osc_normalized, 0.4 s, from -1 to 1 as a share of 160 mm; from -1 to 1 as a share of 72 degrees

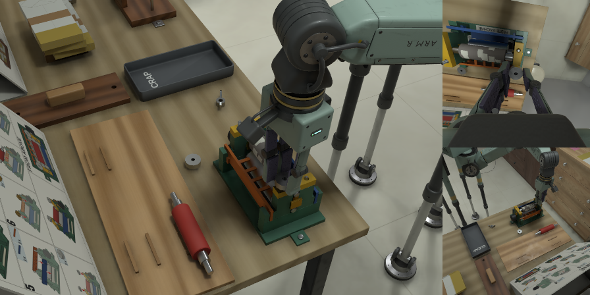R 746 57 905, 0 0 -100, 27 96 0, 25. Camera 1224 328 1514, -54 -44 -72, -65 76 2

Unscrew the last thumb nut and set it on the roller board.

[-0.003, 0.003, 0.007, 0.005, -0.003, 0.655, 0.74]
